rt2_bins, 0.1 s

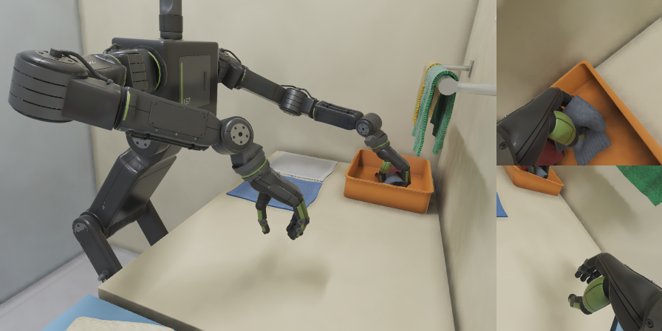R 456 -256 929, 1 0 -100, 89 45 0, 34, tips 15 22 124, 21 71 125, 4 71 126, -12 72 121, -27 73 109. L 664 297 853, 1 0 -100, -100 1 -1, 22, tips 15 -28 124, 21 -65 125, 4 -64 125, -13 -60 122, -28 -62 109. Base. Camera 636 -880 1293, -36 87 -34, 92 40 5

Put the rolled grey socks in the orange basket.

0 128 128 128 128 128 128 164 128 128 128 128 128 128 128 128 128 128 128 128 128 128 128 126 128 128 128 120 130 201 128 128 128 128 128 128 128 128 128 128 128 128 128 128 128 128 128 128
